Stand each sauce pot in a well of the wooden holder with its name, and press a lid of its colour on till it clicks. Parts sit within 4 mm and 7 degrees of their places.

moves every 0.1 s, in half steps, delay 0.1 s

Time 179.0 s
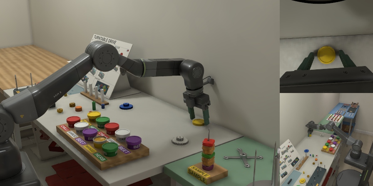C518 R560658624517598512558499419074e463578590

hold
hold
R498498499500500500471
hold
hold
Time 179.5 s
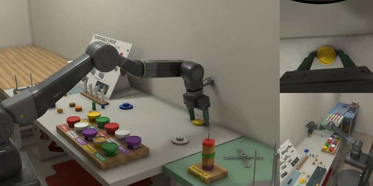C518 R560659624517598512558499419074e464578590

hold
hold
hold
R496494499
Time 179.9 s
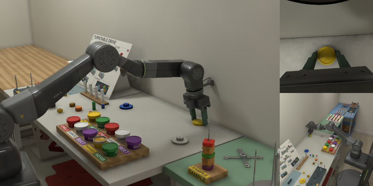C518 R560660624517598512558499419056e464578590

R496476499
R496452499500502500500
R485426490500506500500
R468414479500510500500
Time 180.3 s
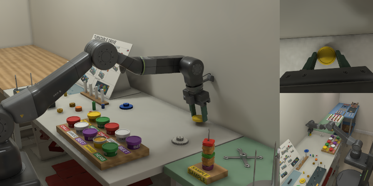C518 R559653624517598512557499418056e463576590

R443426463500516500500
R423452449500522500500
R411474441500522500500
R406490440500522500500
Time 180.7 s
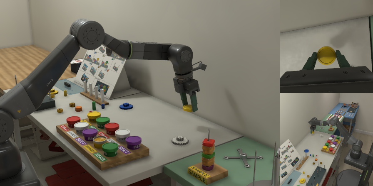C518 R546640615519598510546500411056e452557584

R405498439499524502500
R405498439499522502500
R406498438499522502500
R405500436499522502500
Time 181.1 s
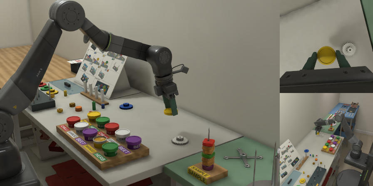C518 R526639602521598506531500405056e438539576

R405500439502524501500
R405498439502524501500
R406498438499522502500
R406500438499522502500
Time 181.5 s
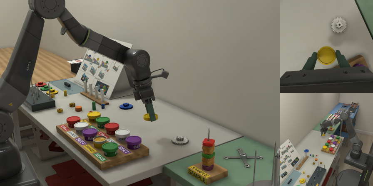C518 R506639589521598503514500401056e424528569

R405500439500522500500
R405498439500522500500
R405498439499522502500
R406500438499522502500
